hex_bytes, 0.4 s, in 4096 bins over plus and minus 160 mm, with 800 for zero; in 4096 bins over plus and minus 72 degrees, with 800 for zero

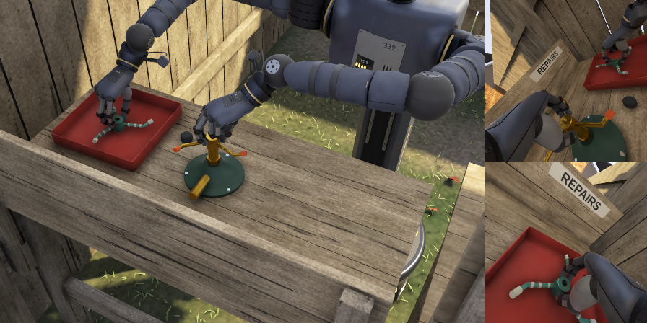R -327 945 1094, -8 98 -17, -59 -19 -78, 29, tips 15 24 124, 24 68 126, 6 67 125, -10 43 56, -22 42 51. L -63 854 925, -22 97 -8, 93 24 29, 29, tips 15 -24 124, 24 -68 125, 6 -68 126, -10 -43 56, -22 -41 51. Camera 980, 0 71 70, 100 -1 0

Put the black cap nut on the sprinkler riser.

97C7F251E83C7EE82B8887FE7A180180386A8018008738018037F08377F97F981E6C785950E80A7FE7E38BC7FE8458008017A47FF80079680180481F830808819840
